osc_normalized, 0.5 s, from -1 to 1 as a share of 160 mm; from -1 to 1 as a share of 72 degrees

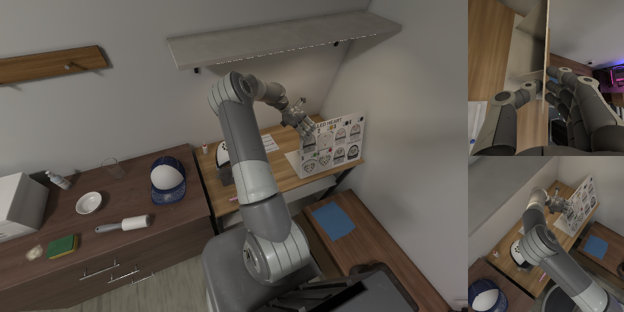R 492 -469 1020, -42 -58 -70, -87 3 49, 4, tips 0 -18 175, 30 9 178, 0 9 178, -30 9 178. Camera 9 128 1709, 56 -23 -80, -38 -93 0

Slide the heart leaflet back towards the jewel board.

[0.006, 0.047, 0.011, 0.000, 0.000, 0.000, 1.00, 0.000, 0.035, -0.012, 0.000, -0.018, -0.009, 0.000, -0.018, -0.007, 0.000, -0.018, -0.007]
